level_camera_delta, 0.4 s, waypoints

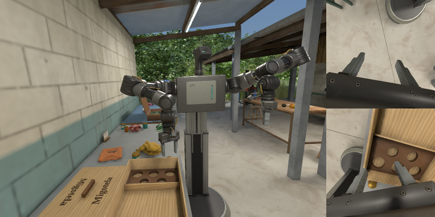R 15 408 801, -1 100 0, -89 -1 -45, 66. L 556 264 824, -1 100 -1, 47 1 88, 75. Base. Camera 602, -1 19 98, 100 5 0

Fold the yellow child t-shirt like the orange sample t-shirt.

R498502500 L499501500500500500500 B500500432
